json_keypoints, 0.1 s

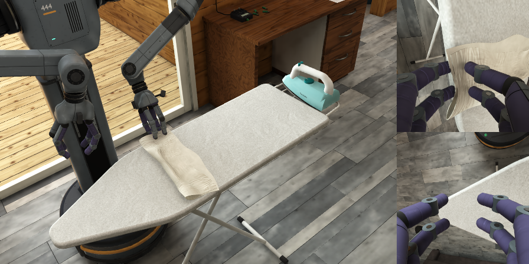R 494 -187 1074, -3 -26 -97, 10 96 -26, 44, tips 22 -31 176, 22 32 176, -22 32 176, -22 -32 176. L 414 148 900, 59 -6 -81, 80 -9 59, 16, tips 22 11 176, 22 -24 176, -22 -18 176, -22 19 176. Camera 1505 -376 1865, -65 42 -63, 60 80 -8
{"right": {"points": [497.2, -156.0, 1189.8, 490.8, -218.0, 1082.4, 497.5, -156.5, 1065.5], "thumb": [22.5, -31.3, 176.0], "index": [22.1, 32.0, 175.8], "middle": [-22.1, 31.6, 175.8], "ring": [-22.1, -32.1, 175.5]}, "left": {"points": [344.0, 154.4, 996.9, 428.6, 146.0, 910.4, 399.9, 149.2, 889.4], "thumb": [22.1, 10.9, 176.1], "index": [22.1, -24.0, 176.3], "middle": [-22.1, -18.1, 175.9], "ring": [-22.1, 19.2, 175.8]}}

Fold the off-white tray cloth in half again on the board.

{"right": {"points": [497.3, -156.4, 1189.5, 490.8, -218.5, 1082.1, 497.6, -156.8, 1065.2], "thumb": [22.5, -32.2, 176.0], "index": [22.1, 32.7, 175.4], "middle": [-22.1, 31.4, 175.8], "ring": [-22.1, -32.0, 175.3]}, "left": {"points": [346.0, 154.2, 998.8, 428.6, 145.8, 910.7, 403.9, 148.6, 892.7], "thumb": [22.1, 5.9, 176.1], "index": [22.1, -23.8, 175.9], "middle": [-22.1, -13.1, 175.9], "ring": [-22.1, 14.2, 175.8]}}
